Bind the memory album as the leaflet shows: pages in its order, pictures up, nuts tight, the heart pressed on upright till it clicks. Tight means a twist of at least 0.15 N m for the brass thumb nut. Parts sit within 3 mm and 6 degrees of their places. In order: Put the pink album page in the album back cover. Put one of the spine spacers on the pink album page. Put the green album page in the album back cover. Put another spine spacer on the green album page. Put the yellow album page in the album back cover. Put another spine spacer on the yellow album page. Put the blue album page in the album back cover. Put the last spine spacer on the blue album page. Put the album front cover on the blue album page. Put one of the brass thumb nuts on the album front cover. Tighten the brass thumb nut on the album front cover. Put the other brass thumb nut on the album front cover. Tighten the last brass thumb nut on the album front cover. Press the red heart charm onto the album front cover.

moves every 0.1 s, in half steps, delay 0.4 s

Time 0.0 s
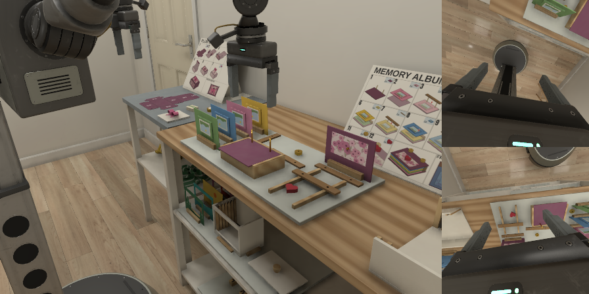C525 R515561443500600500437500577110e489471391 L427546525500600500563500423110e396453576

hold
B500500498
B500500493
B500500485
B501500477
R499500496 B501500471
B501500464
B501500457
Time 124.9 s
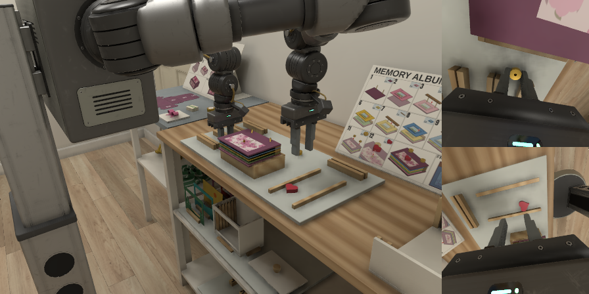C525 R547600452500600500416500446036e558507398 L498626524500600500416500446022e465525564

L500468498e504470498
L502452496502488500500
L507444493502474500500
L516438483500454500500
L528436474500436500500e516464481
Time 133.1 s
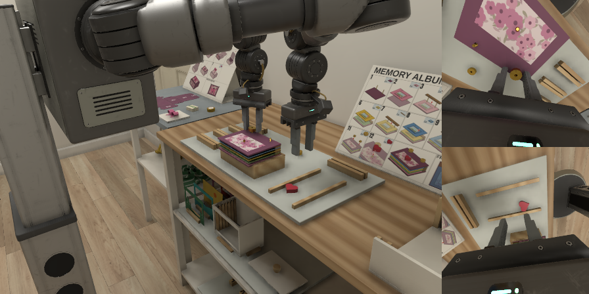C525 R547600452500600500416500446036e558508398 L520606508500600500412500547033e478512545

L500500500500380500500e500502502
L500498500500388502500e503496494
L498498500500428502500
L498500500500474500500
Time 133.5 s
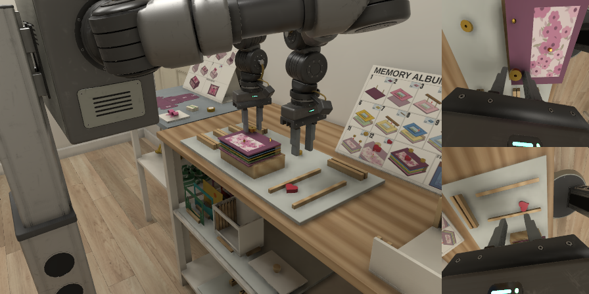C525 R547600452500600500416500446036e558508398 L520606508500600500408500461033e478512545

hold
L500500500
L500500500500510500467
L500500500500550500500e503480492
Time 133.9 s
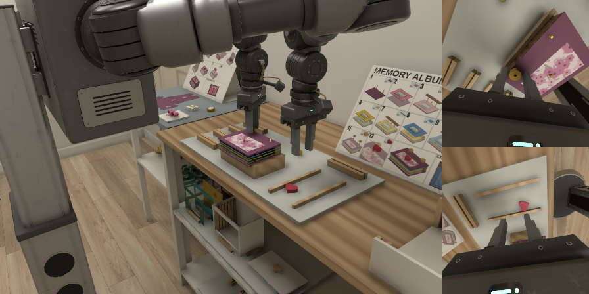C525 R547600452500600500416500446036e558508398 L520605508500600500451500413033e478511545

L500498500500594500500
L500498500500618500500
L500498500500622500500
L500498500500620500500e504466482
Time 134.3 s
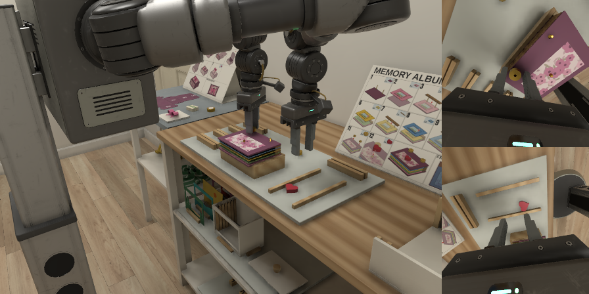C525 R547600452500600500416500446036e558508398 L520606508500600500445500416028e478512545

L500498500500622500500
L500498500500620500500
L500498500500620500500
L500498500500620500500e501482488
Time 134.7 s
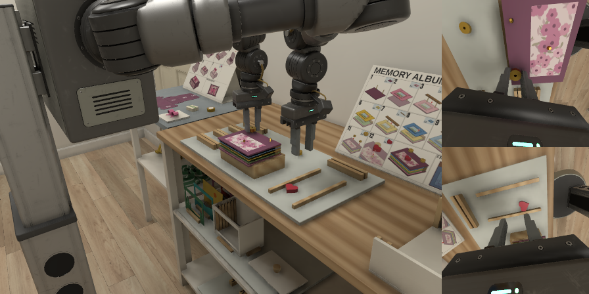C525 R547600452500600500416500446036e558507398 L520606508500600500401500486022e479506542

L500498500500620500500e500498498
L502498500500620500500e500502502
L502498500498620500500e500498500
L500498498498620500500e500500500
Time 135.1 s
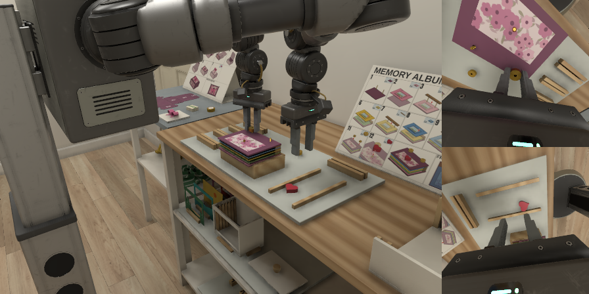C525 R547600452500600500416500446036e558507398 L519606508500600500427500568022e479500539

L500498498500620498500e500504502
L500500498500622500500
L502500498498620500500e500500500
L500498498498622500500e500506504
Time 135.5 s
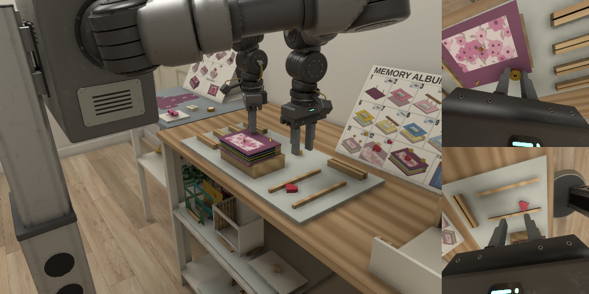C525 R547600452500600500416500446036e558507398 L519606508499600500507500600022e479499538

L500498498498620500500e500502502
L500498498498620500500e500502502
L500498498500622500500
L500500498500622500500
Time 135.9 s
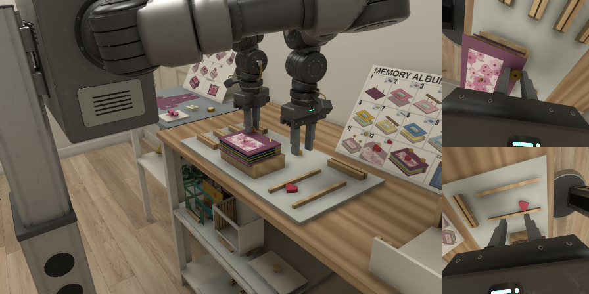C525 R547600452500600500416500446036e558508398 L519606508500600501583500556022e480499538

L500498498500604500511
L500498498500520500500
L500498498500432500500
L500500500500388500500
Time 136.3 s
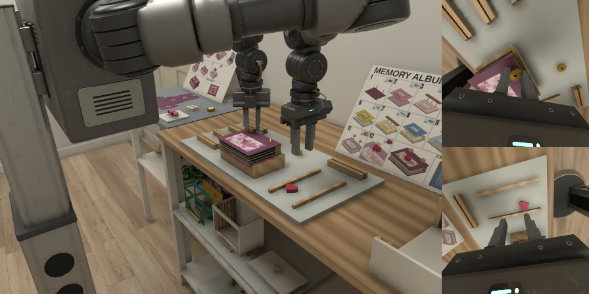C525 R547600452500600500416500446036e558508398 L520606508500600500595500470022e479498538

L500502502500378500500
L500502502500380500500
L500500500500380500500
L500498500500380500500
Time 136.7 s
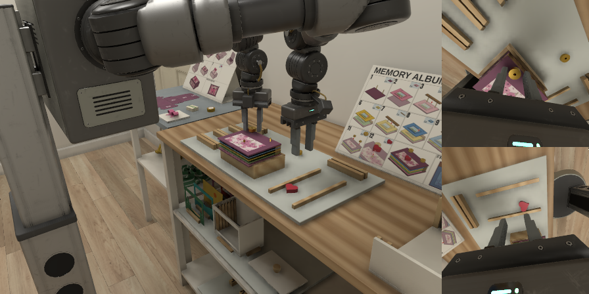C525 R547600452500600500416500446036e558508398 L520605508500600500596500473033e480497537

L498500500500380500500
L498500500500380500500
L500500500500380500500
L500500500502380500500e500522504
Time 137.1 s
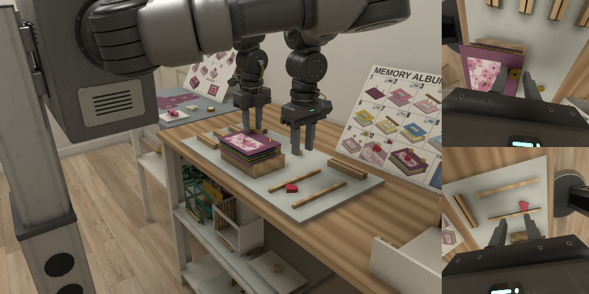C525 R547600452500600500416500446036e558508398 L520606508500600500581500559033e479504541

L500500500502380500500e500504502
L500500500500380500500e500500498
L500500500500380500500e500500500
L500500500500380500500e500500502
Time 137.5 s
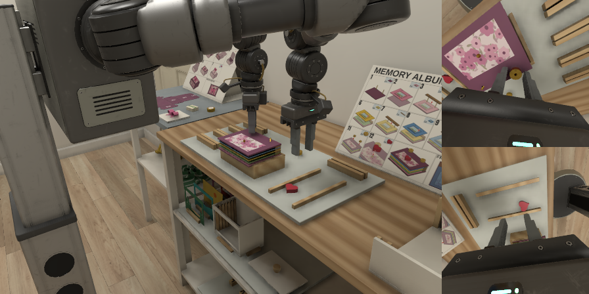C525 R547600452500600500416500446036e558508398 L520606508500600500506500600033e478511545

L498500500500380500500e500500498
L498500500500382500500e500498498
L500498500500382500500e500502498
L500498500500380500500e500498500
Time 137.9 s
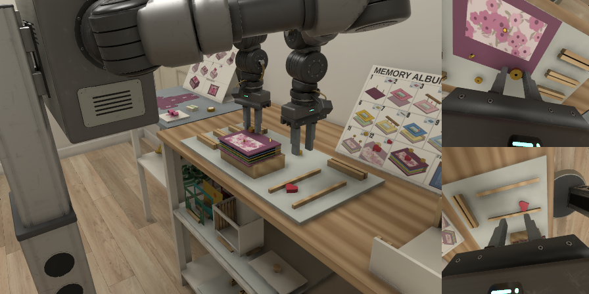C525 R547600452500600500416500446036e558507398 L520606508500600500426500567033e478512545

L500500500500380500500
L500500500500380500500e500500500
L500500502500382500500e500498500
L498500500500382500500e500496500
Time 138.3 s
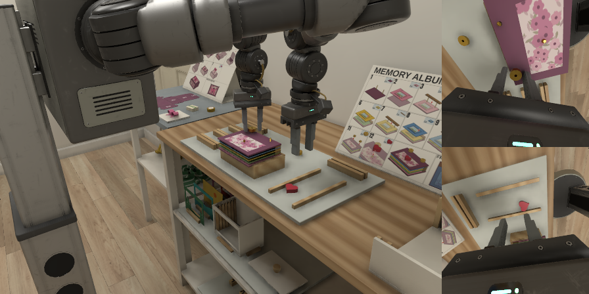C525 R547600452500600500416500446036e558507398 L520606508500600500401500485033e478512545

L500500500500380500500e500504502
L500500500500380500500e500500500
L500500500500388500500
L500500500500430500500
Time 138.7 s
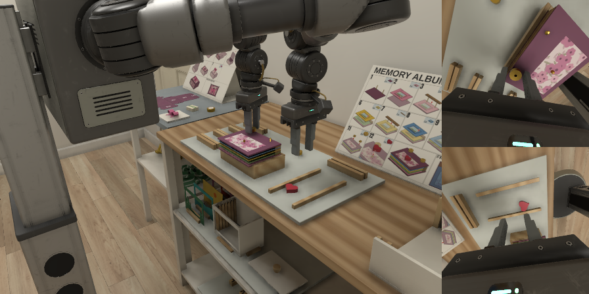C525 R547600452500600500416500446036e558508398 L520606508500600500450500414033e478512545

hold
hold
hold
L498500498500550500467e503482494
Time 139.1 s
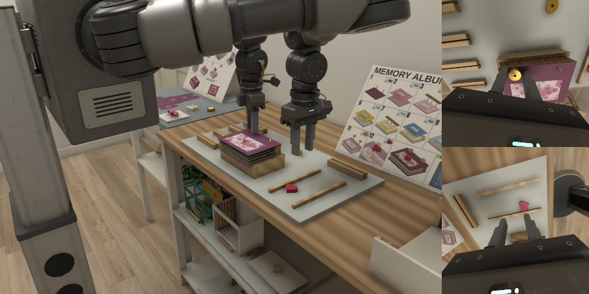C525 R547600452500600500416500446036e558508398 L520606508500600501529501404033e478513545

L498500500500600500500
L500498500500618500500
L500500500500620500500e503470486
L500500500500622500500
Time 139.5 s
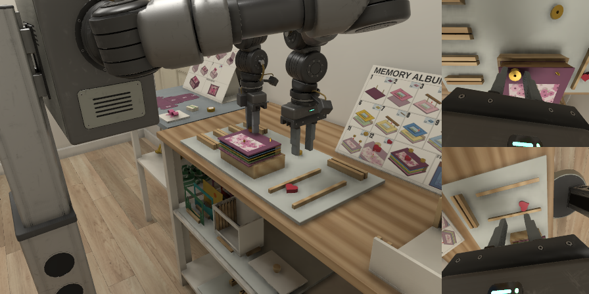C525 R547600452500600500416500446036e558508398 L520606508500600500530500405033e478514545

L500500500500622500500
L500500500500620500500
L500500500500622500500e504468480
L500500500500622500500
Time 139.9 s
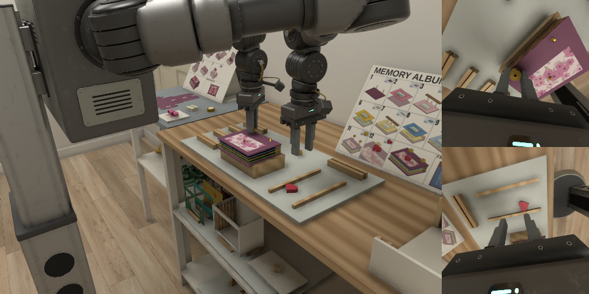C525 R547600452500600500416500446036e558508398 L520606508500600500446500416023e478508544

L500500500500622500500e503484486
L500500500500620500500e503496492
L500500500500622500500e503496492
L502500500500620500500e500496498
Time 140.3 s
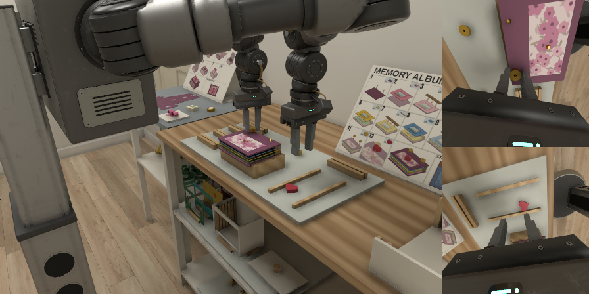C525 R547600452500600500416500446036e558508398 L520606508500600500400500490022e479502540

L502500500500620500500e500500500
L502500500500620500500e500498498
L502500500500622500500e500504502
L502500498500622500500e500504502
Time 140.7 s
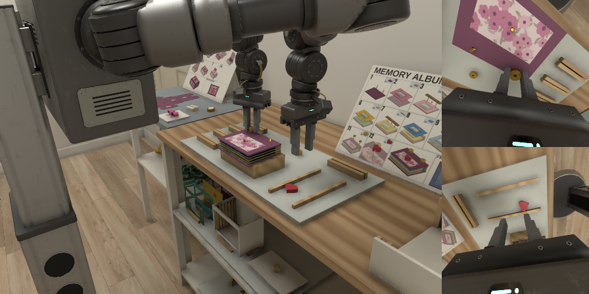C525 R547600452500600500416500446036e558508398 L519606508500600500430500571022e479499538

L502500498500620498500e500500500
L502500498500620498500e500498500
L502500498500620500500e500500500
L502500498500622500500e500500500
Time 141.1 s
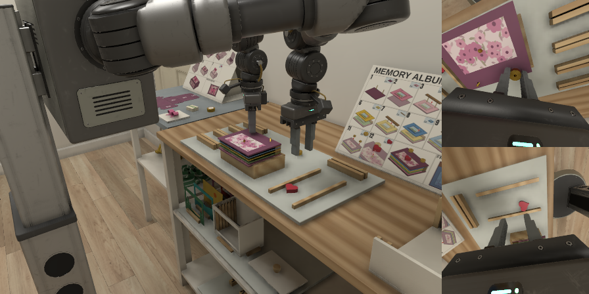C525 R547600452500600500416500446036e558508398 L519606508499600500512500599022e479499538

L502500498500620500500e500504502
L502500496500622500500e500502502
L500500496498620500500e500498498
L500500496498622500500
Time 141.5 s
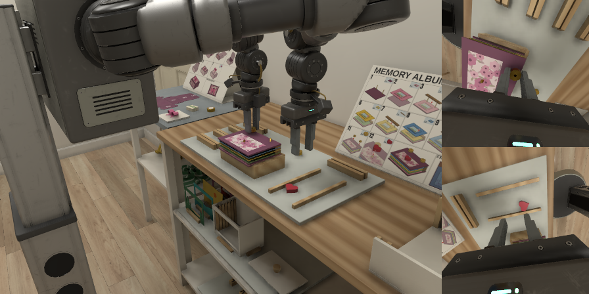C525 R547600452500600500416500446036e558508398 L519606508500600500585500553022e479499538

L500500496500606500511
L500500498500520500500
L500500498500432500500
L500500500500388500500
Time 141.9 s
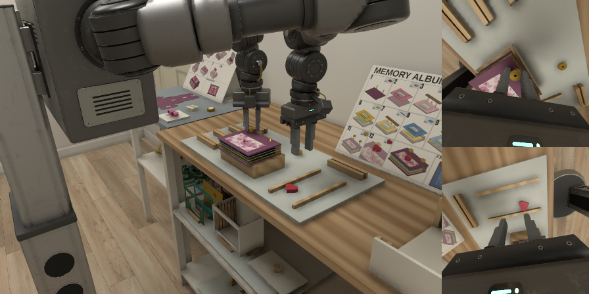C525 R547600452500600500416500446036e558508398 L520606508500600500594500467022e479499538

L500500502500378500500
L500500502500378500500
L500500500500378500500
L498500500500378500500
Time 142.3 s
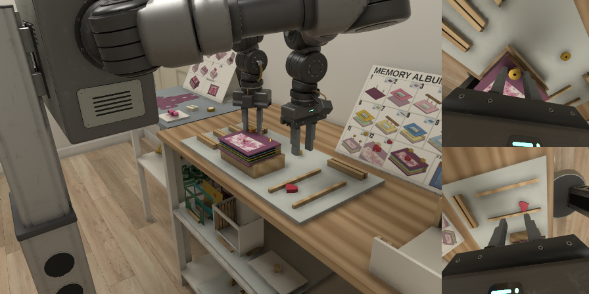C525 R547600452500600500416500446036e558508398 L520606508500600500595500469033e480498537

L500500500500380500500
L500500500500380500500
L500500500500380500500
L500500500502378500500e500508504
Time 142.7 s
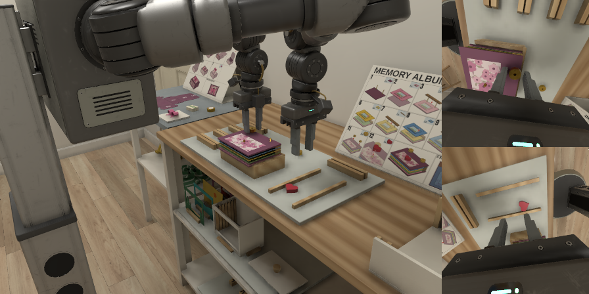C525 R547600452500600500416500446036e558508398 L520606508500600500583500556033e479505542

L498500500502380500500e500500502
L498500498500378500500e500494500
L500500500500380500500e500500500
L502500502500382500500e500500500
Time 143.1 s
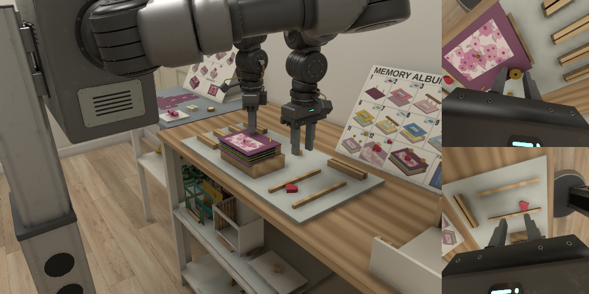C525 R547600452500600500416500446036e558508398 L520606508500600500508500600033e478512545

L500502500500380500500e500500500
L500498500500380500500e500502498
L498498500500378500500e500498500
L498500500500380500500e500500500
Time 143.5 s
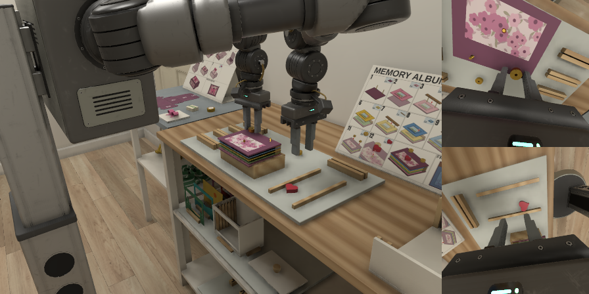C525 R547600452500600500416500446036e558507398 L520606508500600500427500568033e478512545

L498500500500378500500e500498498
L500500500500378500500e500502500
L500500500500388500500e500498500
L500500500500428500500
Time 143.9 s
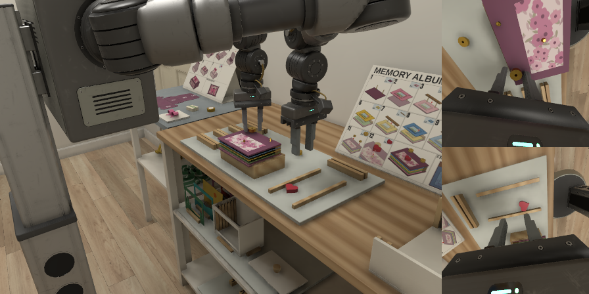C525 R547600452500600500416500446036e558507398 L520606508500600500401500486033e478512545

hold
L500498500500496500500
hold
hold
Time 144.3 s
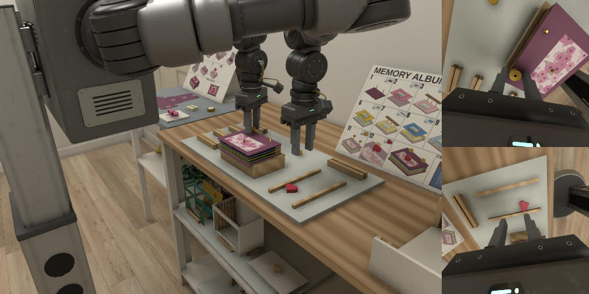C525 R547600452500600500416500446036e558508398 L520606508500600500443500418033e478512545

L500500500500550500467
L500500500500600500500e503472490
L500500500500620500500
L500500500500620500500
L500500500500620500500e504466482
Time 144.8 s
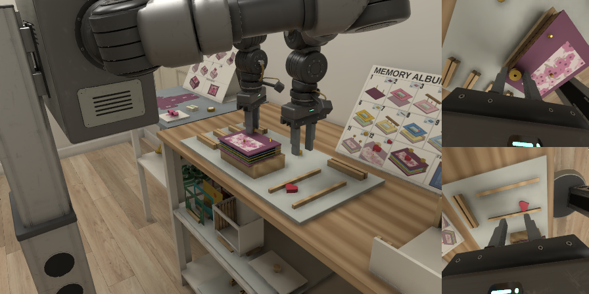C525 R547600452500600500416500446036e558508398 L520606508500600500448500415033e478512545

L500500500500620500500
L500500500500620500500
L502500500500620500500
L502500500500622500500e503486486
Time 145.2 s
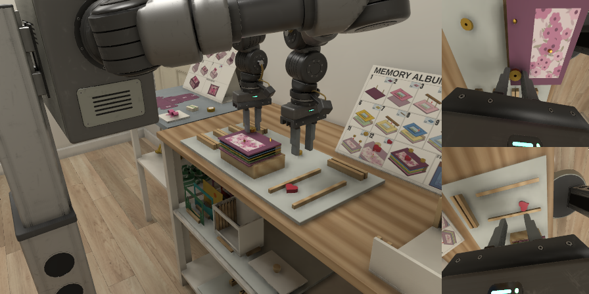C525 R547600452500600500416500446036e558508398 L520606508500600500402500479024e479506543

L502500500500620498500e500496498
L502500500500622498500e500496498
L502500500500622500500e500500500
L502500498500622500500e500504502
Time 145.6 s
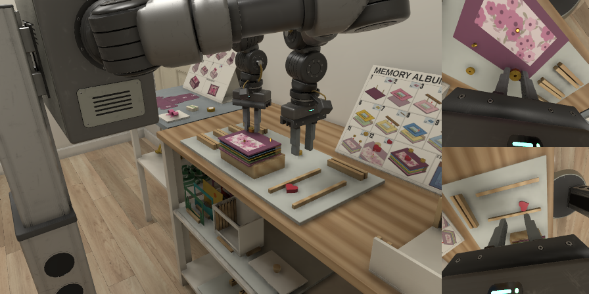C525 R547600452500600500416500446036e558508398 L519606508500600500422500563024e479500539

L502500498500620500500e500500500
L502500498500620498500e500500500
L502500498498620500500e500504504
L502500496498620500500e500500500
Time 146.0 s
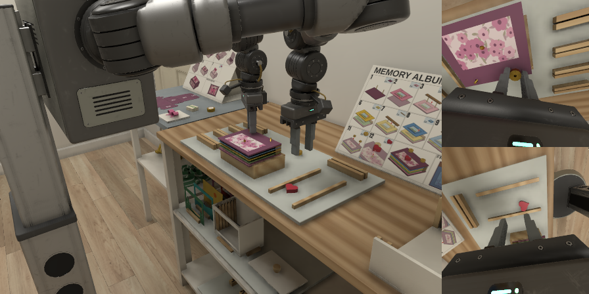C525 R547600452500600500416500446036e558508398 L519606508499600500501500600024e479499538

L502500496498622500500e500498498
L500500496500620500500e500504502
L500500496500620500500
L500500496498622500500
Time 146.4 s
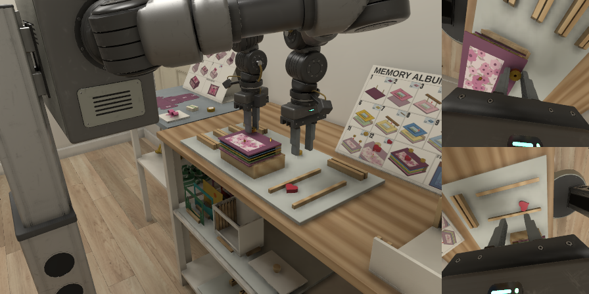C525 R547600452500600500416500446036e558508398 L519606509500600500578500562024e479499538

L500500496498606500510
L498500496500520500509
L498500496500432500500
L500500500500388500500
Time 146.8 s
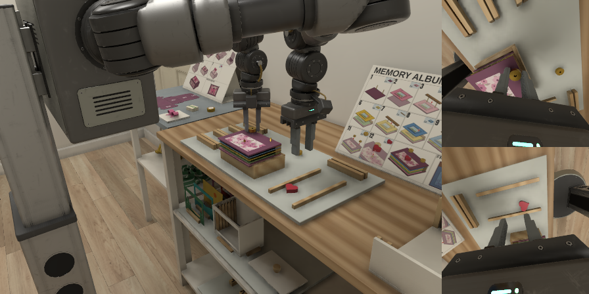C525 R547600452500600500416500446036e558508398 L520606509500600501598500478024e479499538

L502500502500378500500
L500500502500378500500
L498500500500378500500
L500500500500380500500
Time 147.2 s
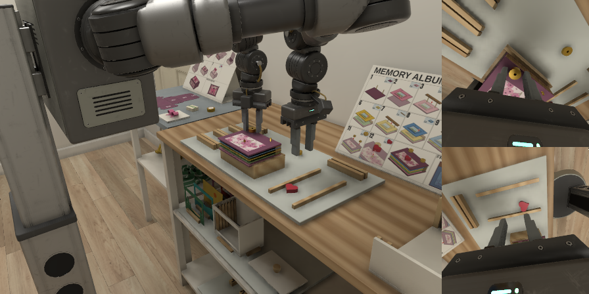C525 R547600452500600500416500446036e558508398 L520606508500600500591500459033e480498537

L500500500500380500500
L498500500500380500500
L500500502500378500500
L500500500500380500500e497518506
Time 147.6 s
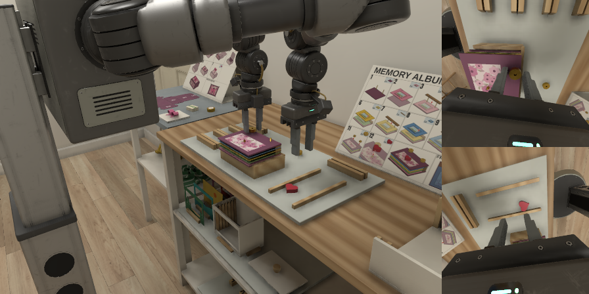C525 R547600452500600500416500446036e558508398 L520606508500600500589500546033e479504542

L500500500500378500500e500506498
L500500500502380500500e502496496
L500500500500380500500e500500500
L498502500500380500500e500502500
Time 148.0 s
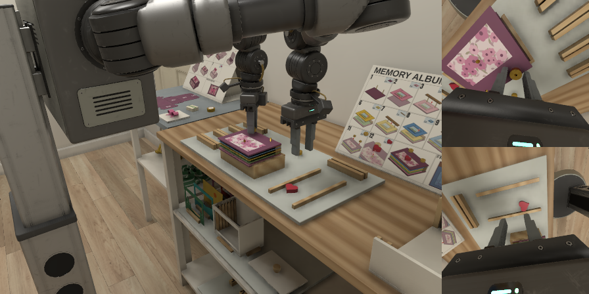C525 R547600452500600500416500446036e558508398 L520606508500600500519500598033e478511545

L498498500500380500500e500502502
L500498500500380500500e500498500
L500502500500378500500e500502500
L500500500500380500500e500502498
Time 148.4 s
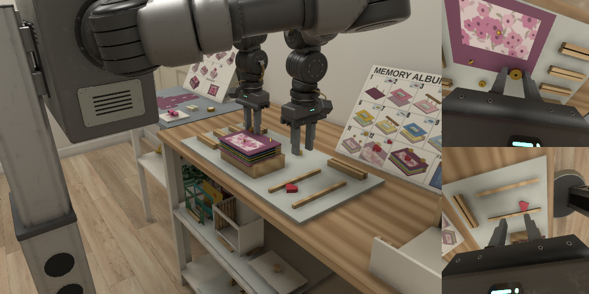C525 R547600452500600500416500446036e558508398 L520606508500600500435500576033e478512545

L500496500500380500500e500494500
L498500500500380500500e500502500
L500500500500378500500e500498498
L500500500500378500500e500502502
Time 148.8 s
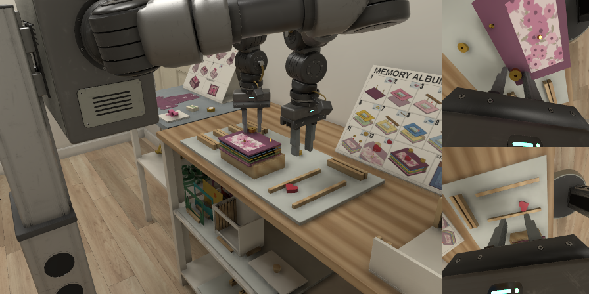C525 R547600452500600500416500446036e558508398 L519606508500600500400500497033e478513545

L500500500500380500500e500500500
L500500500500380500500e500504504
L498500500500388500500
L500498500500430500500
